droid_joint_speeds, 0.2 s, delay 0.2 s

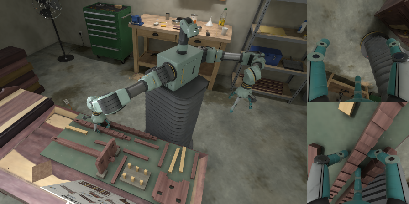R joints 132 80 83 110 -67 -65 72, -161 -567 38, 0 0 -100, -42 91 0, 55, tips 0 -36 146, 31 18 146, -31 18 147. L joints 94 33 -85 114 -123 118 -48, 436 121 229, 0 0 -100, 0 -100 0, 142, tips 0 82 147, 71 -41 147, -71 -41 147. Torso joints 334. Base. Camera 615 -856 969, -52 53 -67, 70 71 3

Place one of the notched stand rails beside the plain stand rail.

[0.00, 0.00, 0.00, 0.00, 0.00, 0.00, 0.00, 0.70, 0.000, -0.014, 0.000, 0.008, 0.004, -0.002, -0.004, 0.004, -0.002, 0.00, 0.00, 0.00, 0.00, 0.00, 0.00, 0.00, 0.00, 0.000, 0.000, 0.000, 0.000, 0.000, 0.000, 0.000, 0.000, 0.000, 0.000, 0.000, 0.000, 0.00]
